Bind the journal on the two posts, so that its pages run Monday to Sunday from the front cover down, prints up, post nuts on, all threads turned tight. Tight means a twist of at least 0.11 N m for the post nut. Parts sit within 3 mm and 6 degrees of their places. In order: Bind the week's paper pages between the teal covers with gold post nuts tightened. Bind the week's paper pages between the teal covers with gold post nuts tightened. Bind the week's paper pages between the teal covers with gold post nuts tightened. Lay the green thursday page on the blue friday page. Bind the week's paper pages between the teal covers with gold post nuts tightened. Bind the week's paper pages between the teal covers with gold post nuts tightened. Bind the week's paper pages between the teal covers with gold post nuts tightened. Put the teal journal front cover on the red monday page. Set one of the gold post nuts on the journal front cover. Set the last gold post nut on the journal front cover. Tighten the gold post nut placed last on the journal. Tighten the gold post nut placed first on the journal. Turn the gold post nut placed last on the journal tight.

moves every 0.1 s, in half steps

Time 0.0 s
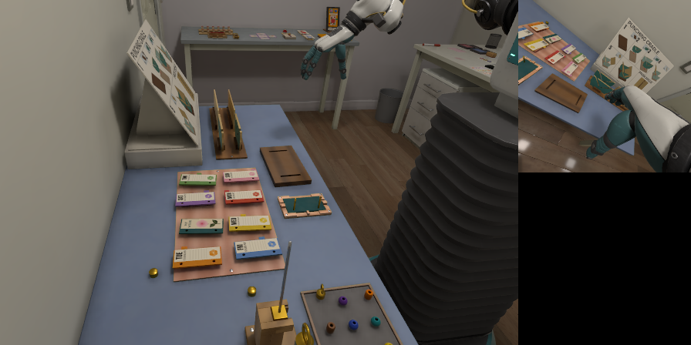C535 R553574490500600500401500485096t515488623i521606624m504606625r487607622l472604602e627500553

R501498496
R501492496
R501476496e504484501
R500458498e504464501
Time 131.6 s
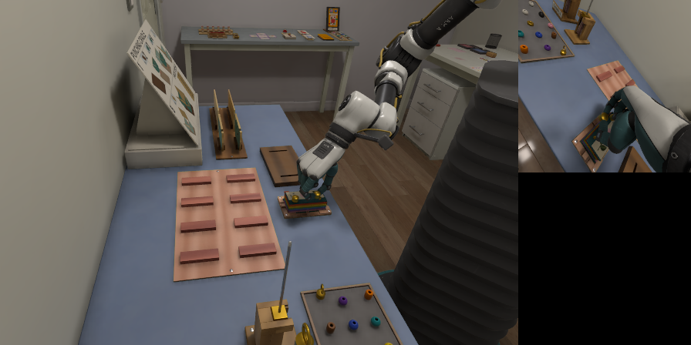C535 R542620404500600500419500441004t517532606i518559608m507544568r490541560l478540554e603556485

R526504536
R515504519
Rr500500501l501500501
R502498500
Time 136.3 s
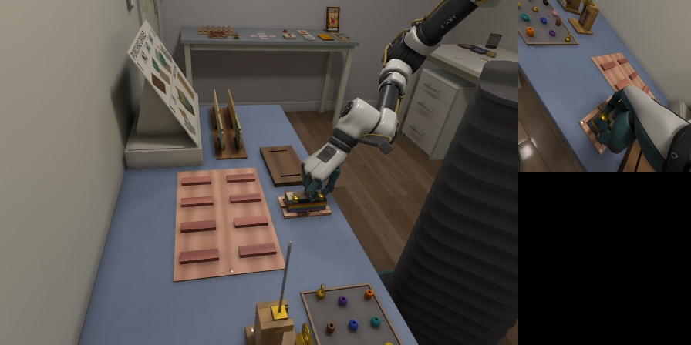C535 R545627409500600500419500441005t517532607i518560608m507544568r490541561l479540555e607555487

Rt500498500i500502500
R500496498t500495500i500504500
R503482496t500493500i499508500m500500502r500500501l500500501
R503468496t500495500m500499504r500499503l500499502
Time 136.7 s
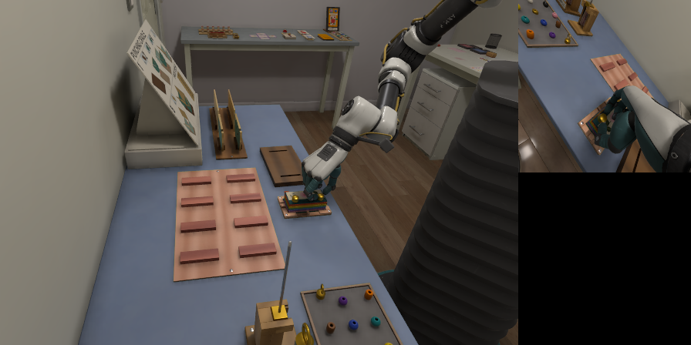C535 R545625409500600500419500441014t517526607i518566608m507544569r490541561l479540555e607555488

R503458494500500500500t500499500m500499505l500499503
R505454495r500499503
R503468496m500500502l500500502
R502488498500500500500r500500502l500500502
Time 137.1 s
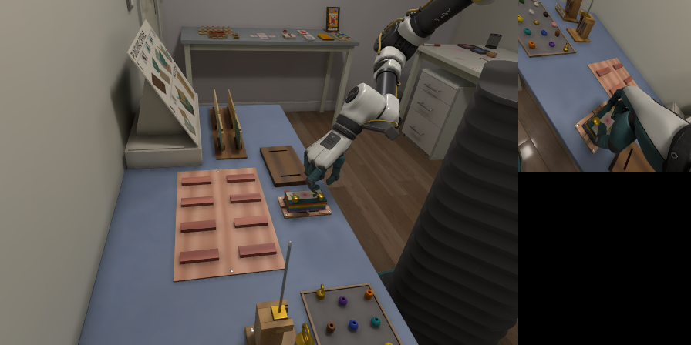C535 R546618409500600500419500441014t517526607i517568608m507543573r490540565l479539559e601549492

hold
R501498496m500500501
hold
Rt501498504i500503506m499500505
Rt501488513i500515514m498505522
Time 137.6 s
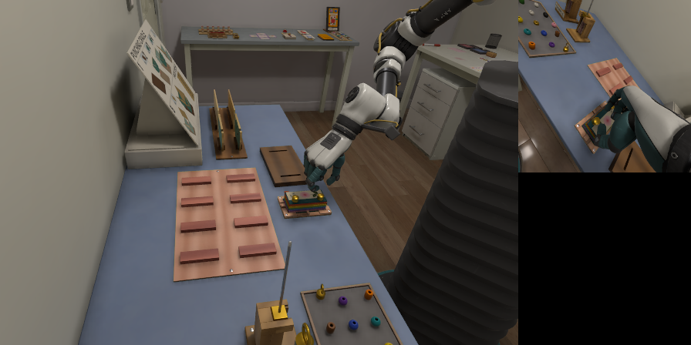C535 R546618408500600500419500442017t518524610i517571613m506543578r490540566l479539560e601549492

Rt500475517i501529515m498529543
Rt500469511i503530508m501552542
Rt499476503i504516502m501551525
Rt498488499i505507499m501534506
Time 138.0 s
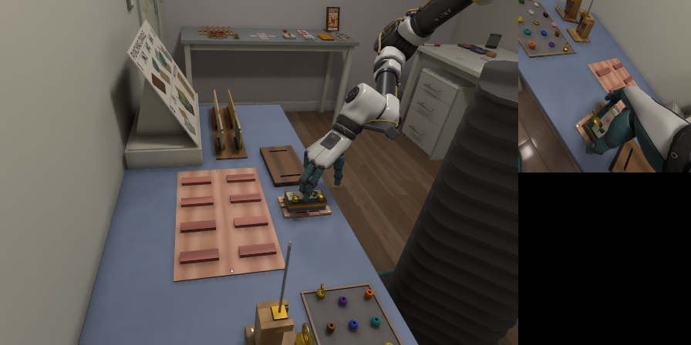C535 R546618408500600500419500442093t517491624i521604625m506596626r490540566l479539560e601549492

Rt498494498m501516500
Rt498497499
hold
Rt499504501i501499500m500497500
R500498498500494500500t500518502i500490500m500488500
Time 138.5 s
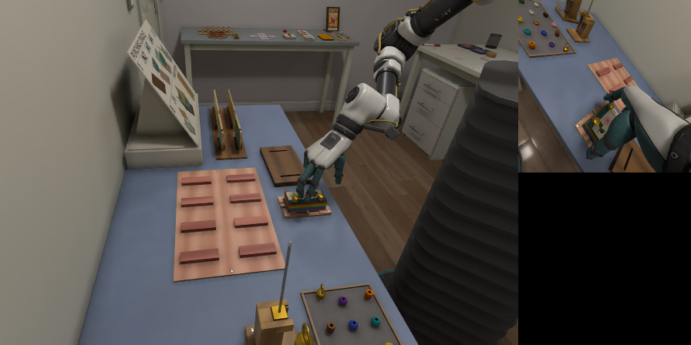C535 R546618408500600500419500442096t515488623i523601626m507605625r490540566l479539560e601549492

R500498498500486500500m500488500
R500496498500474500500t500512500i500493499m500488500
R500496498500462500500t500510499i500492499m500488500
R501498496500454500500t500512500i500489500m500488500
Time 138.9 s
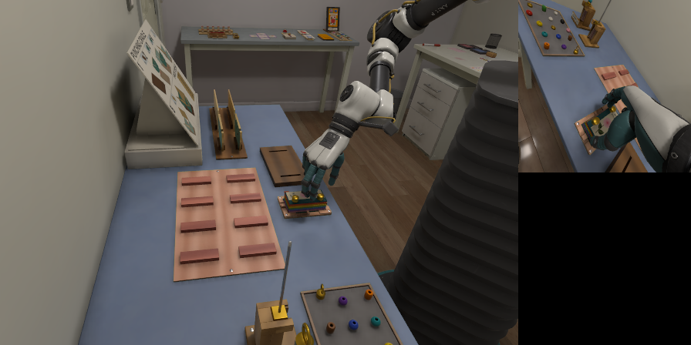C535 R546617409500600500431500428066t515508624i523589626m506589625r490540566l479539560e594542495

R501498496500452500500t500513500i500489500m500488500
R500498498500454500500t500511500i500488500m500488500
R500498498500454500500t500509500i500488500m500488500
R501500496500454500500t500509500i500488500m500488500
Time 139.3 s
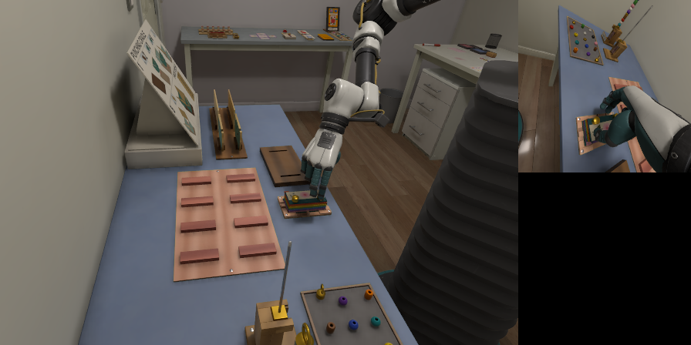C535 R546617409500600500460500408036t515522624i523574626m506573625r490540566l479539560e582530495

R501498496500452500500t500509500i500487500m500488500
R501498496500454500500t500510500i500487500m500488500
R500498498500458500500t500510500i500494500m500495500
R500498498502460500500t500504500i500495500m500496500
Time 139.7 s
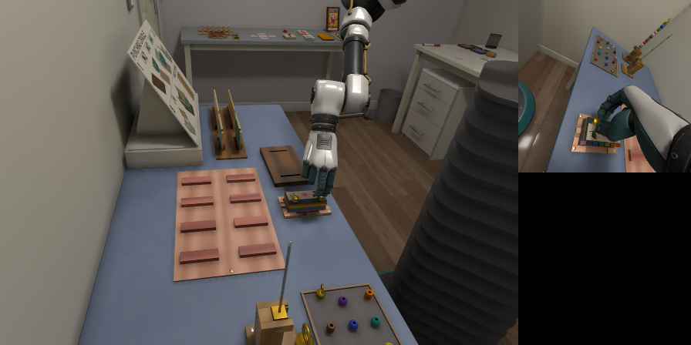C535 R546618408500600499489499401012t515532625i523560626m506559626r490540566l479539560e571521491

R500498498502458500500t500500499m500499500
R502498498500458498500t500505498i500495498m500495498r500500499l500500499
R504498499500456498500t500501500i500499500m500499500r499500500l501500500
R505496497500452500500t501505499i500498499m500498499r500500499l500500499
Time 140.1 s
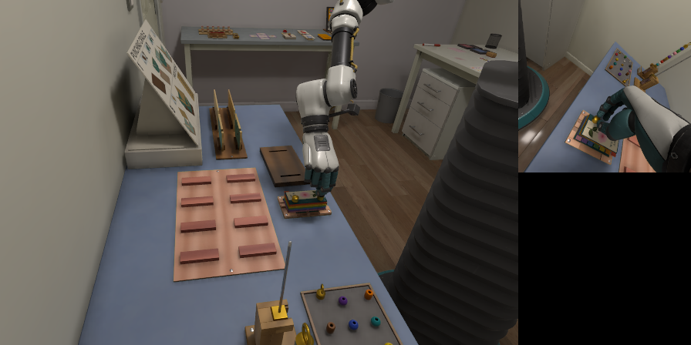C535 R545618409500600500523500403003t515537623i523555625m506556625r490540565l479539559e565518486

R505496497500452500500t501510497i499496498m499496498r500500497l500500497
R503498496500452500500t500499501i500501500m500501501r500500501l500500501
R503498496500450498500
R502498498500452498500m500503501r500500502l500500502
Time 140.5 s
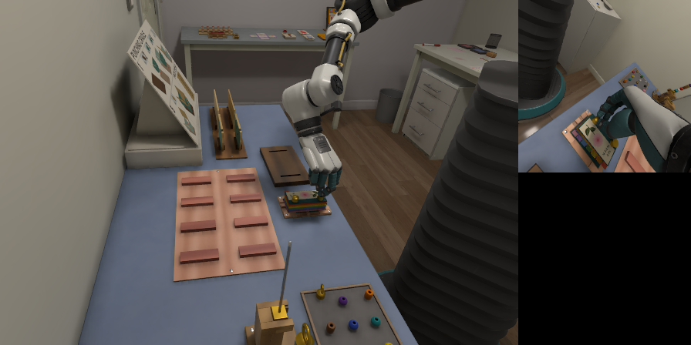C535 R546618408500600499556500417002t515539624i523555625m506556625r490540566l479539559e567529483

R500500498500452500500m500501500
R500500498502452500500
R502498498502454500500
R502498500502454500500
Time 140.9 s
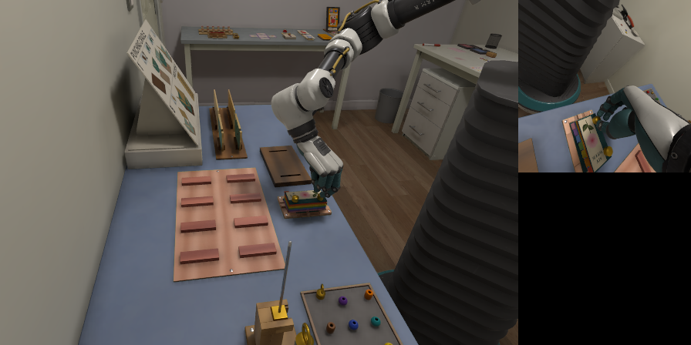C535 R546618408500600499581499441004t515537625i524556625m506557625r490540566l478539560e570541477

R502498500502452500500
R502498498500452500500
R500498498500454500500
R500500498502454500500
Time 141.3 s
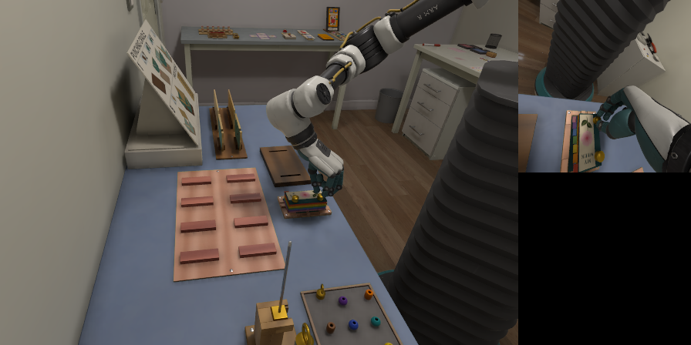C535 R546619408500600499596499473004t515537625i524556625m506557625r490540566l478539560e573550467

R502500498502454500500
R502498500502456500500
R502496500502474500500
hold
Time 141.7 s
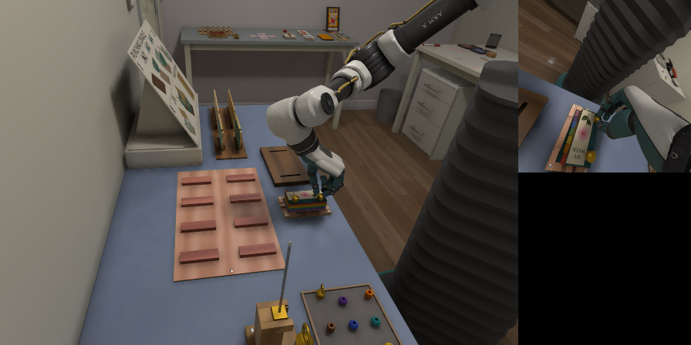C535 R546619408500600500600500502004t515537625i524556625m506557625r490540566l478539560e575557459

hold
hold
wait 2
R502498498
R502498500
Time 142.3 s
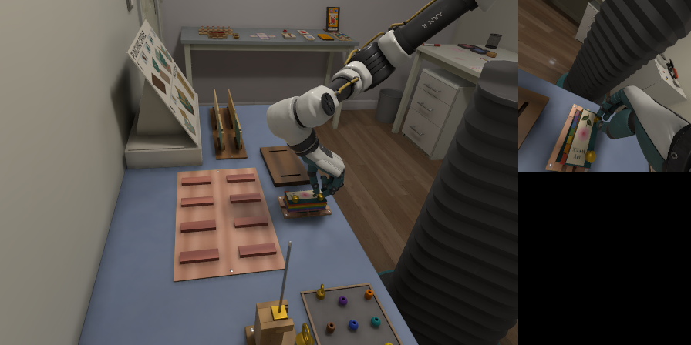C535 R546619408500600500600500502004t515537625i524556625m506557625r490540566l478539560e575557459

R502498500
hold
hold
R502504498
R502512498
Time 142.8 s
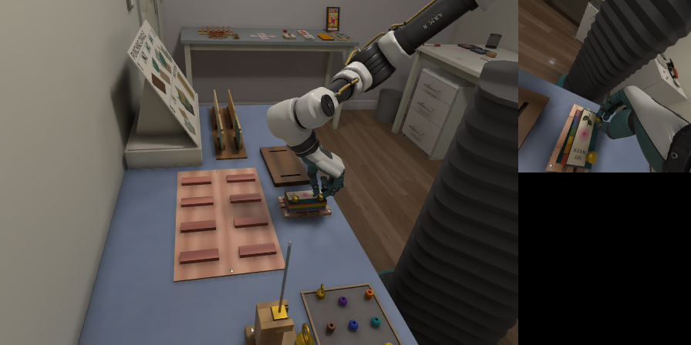C535 R546620408500600500600500502004t515537625i524556625m506557625r490540566l478539560e576557458

R502514498500506502500
R500512500500520502500
R502508500500554500500
R502506500500588500500
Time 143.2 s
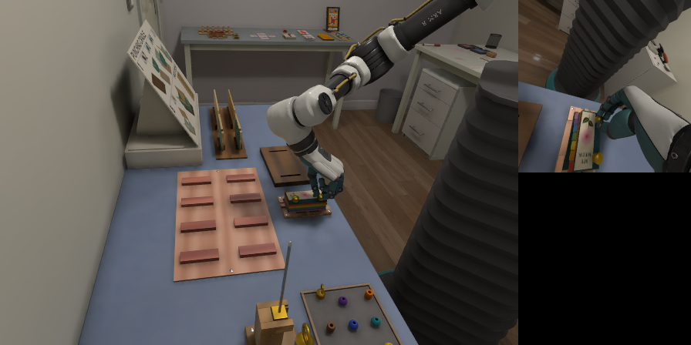C535 R546621408500600500597500475004t515537624i524556625m506557625r490540566l478539560e575555463

R502506502500602500500i500501500
R502506500498598500500
R502506500498590500500t501500500m500499500
R502506498498584500500i500501501
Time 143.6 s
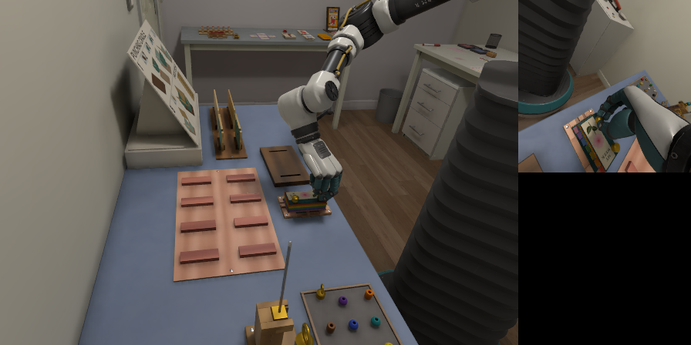C535 R546621408499600500559500419004t514537624i524556625m506557625r490540566l478539560e571537481

R502506498500576500500
R502506500500566500500
R502506500500558500500
R502506500498552500500
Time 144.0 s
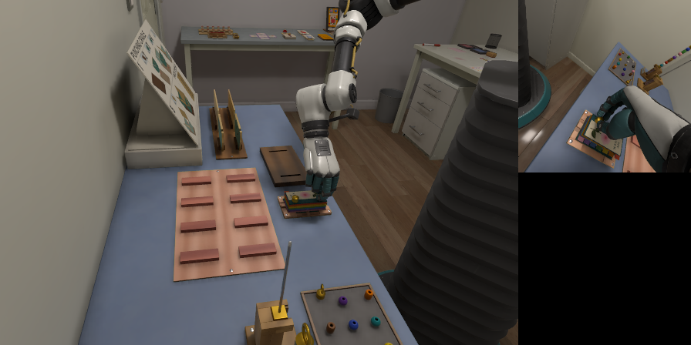C535 R546621408500600500517500401004t514536624i523556625m506557625r490540566l478539560e570526488

R502506500498554500500t502501500i501502501
R502506500500554500500
R502506500500556500500
R502506500500560500500
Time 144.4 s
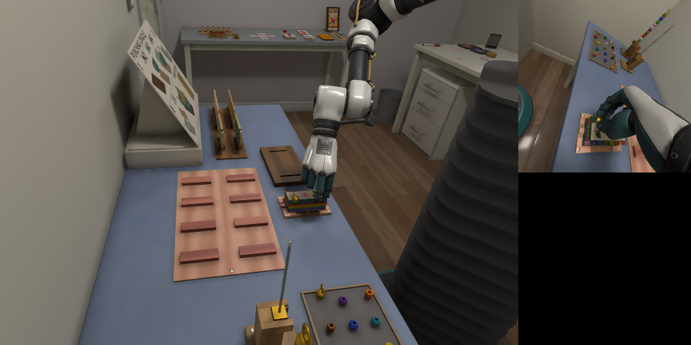C535 R546621408500600500478500403005t515537624i524557626m506557625r490540566l478539560e579531493

R502506498500562500500
R502506498500568500500
R502506498500582500500i499500499
R502506498500596500500
